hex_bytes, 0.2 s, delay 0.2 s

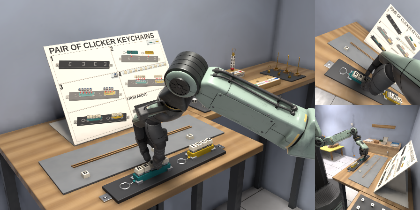R -14 432 722, 6 100 -2, -54 5 84, 12, tips 20 34 149, 20 78 150, 8 52 87, -13 48 78. Base. Camera 486, 0 38 93, 100 0 0

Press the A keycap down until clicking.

7F58337B0800800800E6B800800800800800800800800800800800800800800800
